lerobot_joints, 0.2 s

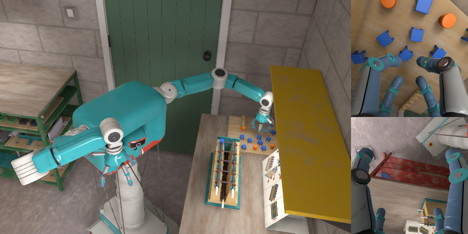R joints 114 83 -69 119 -52 103 157, 322 -266 369, 0 1 -100, 0 100 1, 126, tips 0 -73 123, 72 0 123, 0 72 123, -72 0 123. L joints 56 86 -64 64 -80 80 -80, 439 650 90, -1 0 -100, 35 -94 -1, 34, tips 0 24 123, 24 0 123, 0 -24 123, -23 0 123. Torso joints 392. Base. Camera 1027 -716 1287, -53 58 -62, 73 69 1
{"right_j1.pos": 113.5, "right_j2.pos": 82.6, "right_j3.pos": -69.0, "right_j4.pos": 118.9, "right_j5.pos": -51.6, "right_j6.pos": 103.1, "right_j7.pos": 157.0, "right_grip.pos": 100, "right_thumb_x.pos": 0.0, "right_thumb_y.pos": -72.6, "right_thumb_z.pos": 123.2, "right_index_x.pos": 72.4, "right_index_y.pos": 0.0, "right_index_z.pos": 123.3, "right_middle_x.pos": 0.0, "right_middle_y.pos": 72.4, "right_middle_z.pos": 123.3, "right_ring_x.pos": -72.4, "right_ring_y.pos": 0.0, "right_ring_z.pos": 123.3, "left_j1.pos": 55.8, "left_j2.pos": 86.3, "left_j3.pos": -64.2, "left_j4.pos": 63.6, "left_j5.pos": -80.1, "left_j6.pos": 79.8, "left_j7.pos": -80.1, "left_grip.pos": 27, "left_thumb_x.pos": 0.0, "left_thumb_y.pos": 23.7, "left_thumb_z.pos": 123.4, "left_index_x.pos": 23.8, "left_index_y.pos": 0.0, "left_index_z.pos": 123.1, "left_middle_x.pos": 0.0, "left_middle_y.pos": -23.5, "left_middle_z.pos": 123.1, "left_ring_x.pos": -23.5, "left_ring_y.pos": 0.0, "left_ring_z.pos": 122.8, "t1.pos": 392.0, "forward.pos": 0.0, "left.pos": 0.0, "turn_left.pos": 0.0}

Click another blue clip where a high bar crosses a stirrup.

{"right_j1.pos": 113.5, "right_j2.pos": 82.5, "right_j3.pos": -69.0, "right_j4.pos": 118.9, "right_j5.pos": -51.6, "right_j6.pos": 103.1, "right_j7.pos": 157.0, "right_grip.pos": 100, "right_thumb_x.pos": 0.0, "right_thumb_y.pos": -72.5, "right_thumb_z.pos": 123.2, "right_index_x.pos": 72.3, "right_index_y.pos": 0.0, "right_index_z.pos": 123.3, "right_middle_x.pos": 0.0, "right_middle_y.pos": 72.3, "right_middle_z.pos": 123.3, "right_ring_x.pos": -72.3, "right_ring_y.pos": 0.0, "right_ring_z.pos": 123.3, "left_j1.pos": 55.5, "left_j2.pos": 86.0, "left_j3.pos": -64.3, "left_j4.pos": 63.3, "left_j5.pos": -80.4, "left_j6.pos": 79.2, "left_j7.pos": -80.1, "left_grip.pos": 27, "left_thumb_x.pos": 0.0, "left_thumb_y.pos": 24.2, "left_thumb_z.pos": 123.4, "left_index_x.pos": 24.1, "left_index_y.pos": 0.0, "left_index_z.pos": 123.1, "left_middle_x.pos": 0.0, "left_middle_y.pos": -23.7, "left_middle_z.pos": 123.1, "left_ring_x.pos": -23.6, "left_ring_y.pos": 0.0, "left_ring_z.pos": 122.8, "t1.pos": 392.0, "forward.pos": 0.0, "left.pos": 0.0, "turn_left.pos": 0.0}
